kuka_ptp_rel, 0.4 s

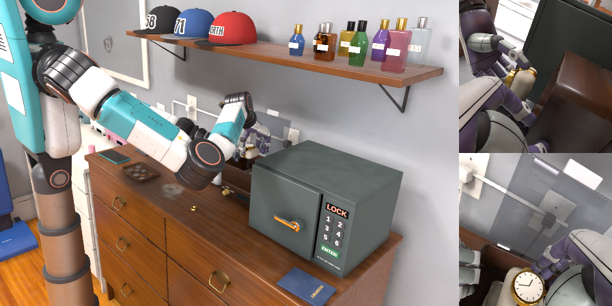R joints 39 44 -36 99 -140 71 -137, 587 -242 188, 2 17 -99, 99 -12 0, 56, tips 15 11 123, 21 81 123, 4 85 123, -12 77 120, -28 78 107. L joints 58 15 -89 70 -152 -4 -170, 587 -160 122, 52 -44 -73, -9 82 -56, 5, tips 14 -39 121, 20 -59 122, 4 -59 123, -13 -64 119, -28 -57 107. Torso joints 539. Camera -318 -1053 687, 65 66 -39, 72 -69 3

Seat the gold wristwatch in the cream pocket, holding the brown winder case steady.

R: PTP_REL {A1 0.89, A2 -0.71, A3 -0.36, A4 -1.59, A5 0.50, A6 -0.47, A7 -1.27}
R: GRIP(41.4)
L: PTP_REL {A1 0.04, A2 -0.02, A3 -0.06, A4 -0.08, A5 0.03, A6 -0.07, A7 0.04}
L: GRIP(0.0)
L: SET_thumb({thumb_x 0.3, thumb_y 1.0, thumb_z 1.0})
